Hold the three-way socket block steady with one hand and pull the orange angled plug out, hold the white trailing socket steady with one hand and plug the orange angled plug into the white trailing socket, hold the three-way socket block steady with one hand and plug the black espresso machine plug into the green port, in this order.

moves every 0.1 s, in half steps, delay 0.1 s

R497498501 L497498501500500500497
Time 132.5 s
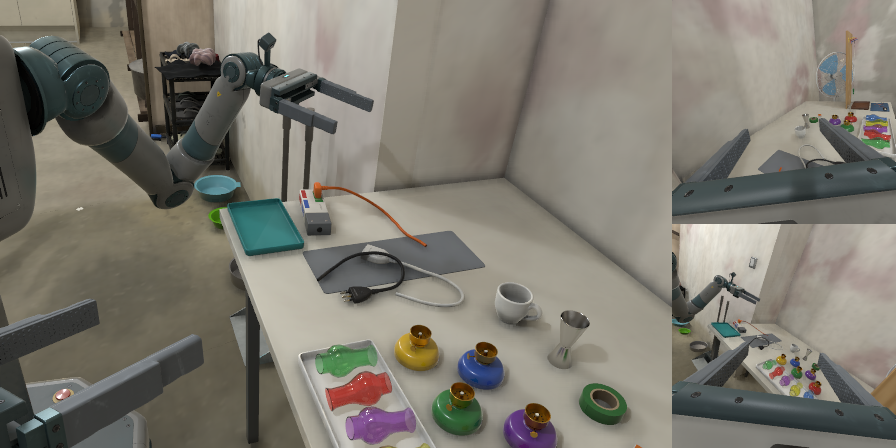C532 R468587341557516580581476447128e368635286 L517598506586511450449503414128e414662546

L502506494503500502500
L508520484509500504494
L520544465518500509500
L533570445529500514493
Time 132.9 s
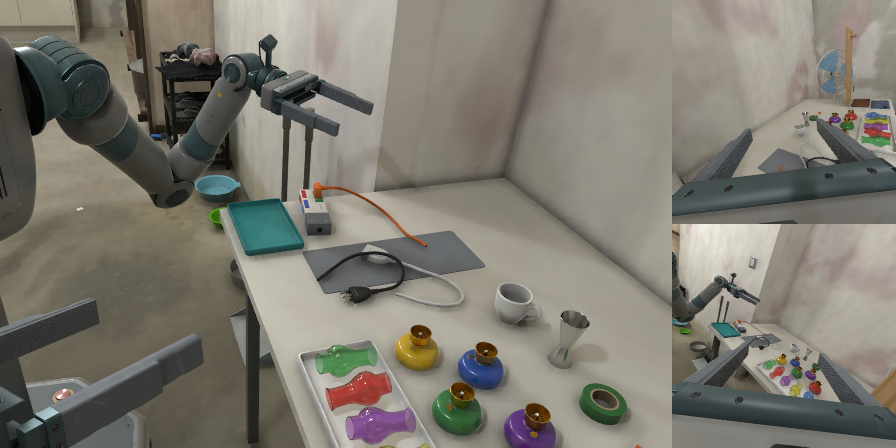C532 R468587341557516580581476447128e368635286 L518600505586513450449504414119e414662546

L542590432537500520500
L545602424542500523493
L543602423544500524500
L541600426543500526493
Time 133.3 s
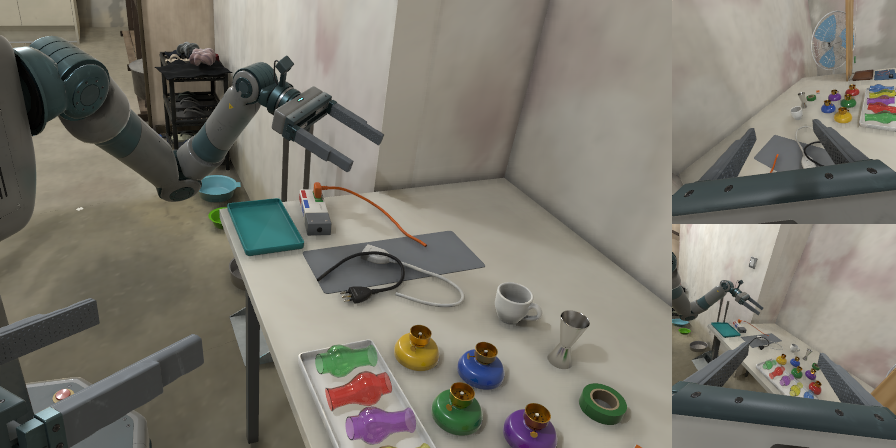C532 R468587341557516580581476447128e368635286 L525614495583531454448515416105e418659548

L537594429543500526500
L534588434542498527493
L528582439543498529500
L522576448542498530494
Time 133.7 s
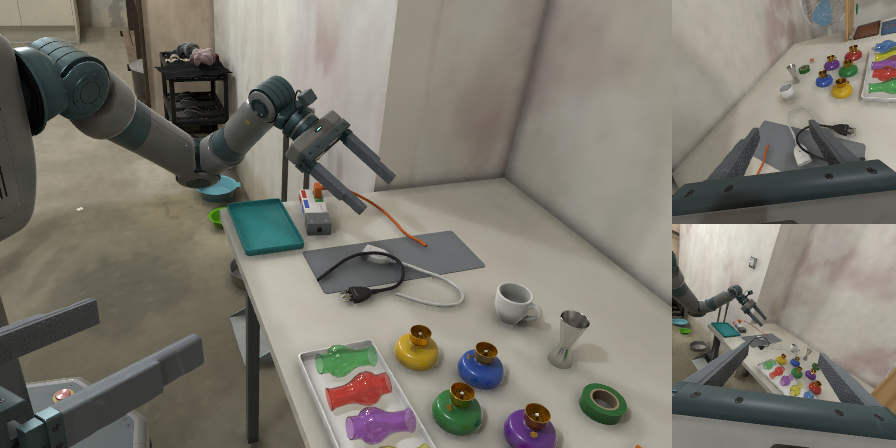C532 R468587341557516580581476447128e368635286 L532629483578552464445526420091e431651551

L516568453542500530500
L510558459540500531493
L505550467540500531500
L499542473539500532500e606434462
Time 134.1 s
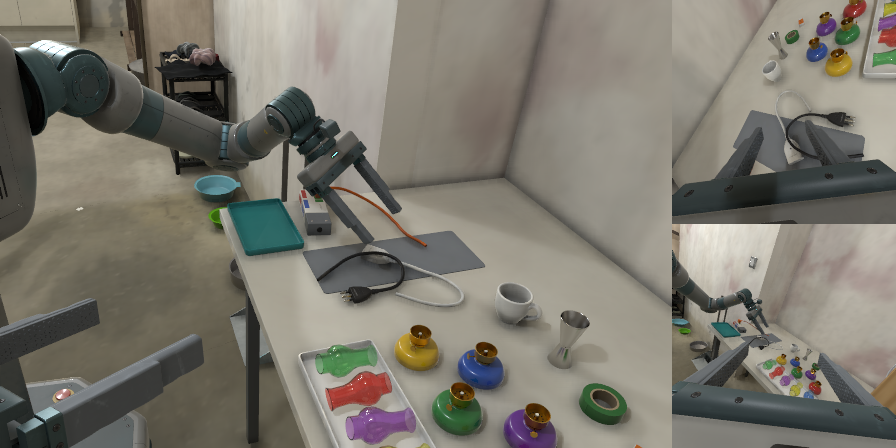C532 R468587341557516580581476447128e368635286 L535640475568570478441534427078e448639551

L493534481539500532500e601430459
L487526487537502534500e595432454
L483518493536502536500e587438452
L477512499536502536500e577446448
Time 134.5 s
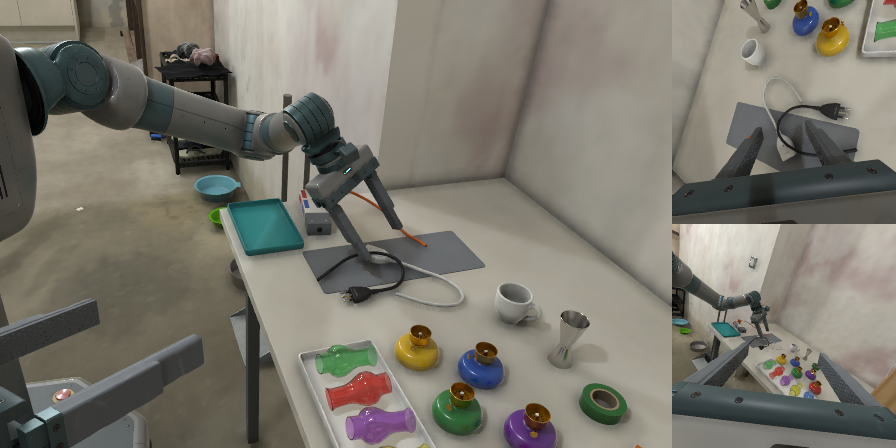C532 R468587341557516580581476447128e368635286 L534646472554584495434538435078e464628546

L472506506536502536500e569450450
L467500510535504537500e563440458
L463494516534506536500e556418472
L459490523534506536500e550398485
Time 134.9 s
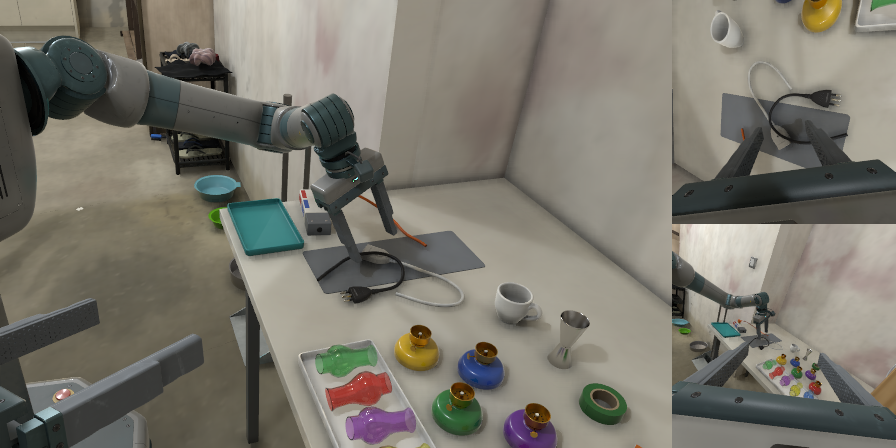C532 R468587341557516580581476447128e368635286 L530648473536592511426536443078e475620538

L456486531532506535500e542386494
L455486540532506535500e533382500
L451486549531506537500e525386502
L448486557531506537500e517394504
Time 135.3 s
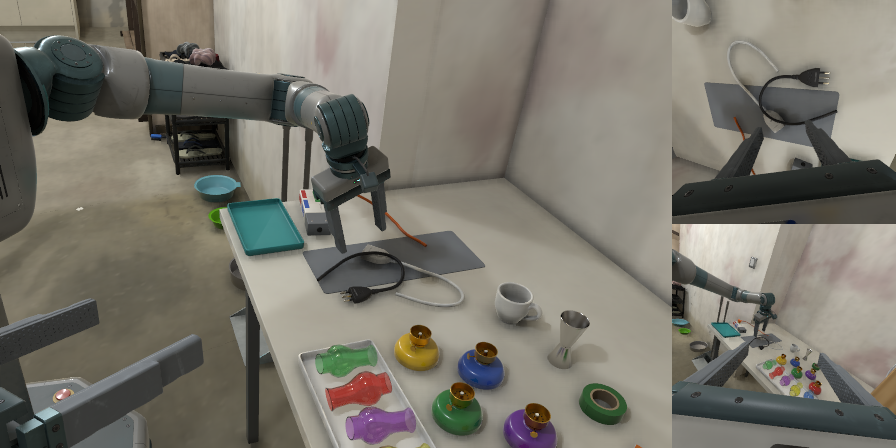C532 R468587341557516580581476447128e368635286 L524646477519594527418531452078e483603537

L444486566530508539500e509402504
Re502498501 L442488577530510539500e502408508
Re502502501 L441492586531512537500e496418514
Re506502502 L441500597531514537500e488430518
